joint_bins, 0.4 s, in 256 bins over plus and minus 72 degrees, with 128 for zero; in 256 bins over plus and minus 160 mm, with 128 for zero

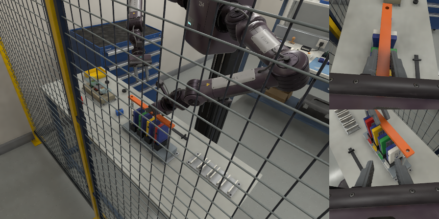R joints 93 51 -124 123 -16 2 -113, 378 1 1097, 7 74 -67, 100 -9 0, 40. L joints 53 83 -92 121 -19 7 -130, 394 174 1048, 30 -68 -67, -91 -41 0, 23. Torso joints 928. Base. Camera 666 883 1651, -34 -71 -62, -92 37 9

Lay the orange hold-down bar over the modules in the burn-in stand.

128 128 128 128 128 128 128 92 136 126 117 126 132 128 127 27 128 128 128 128
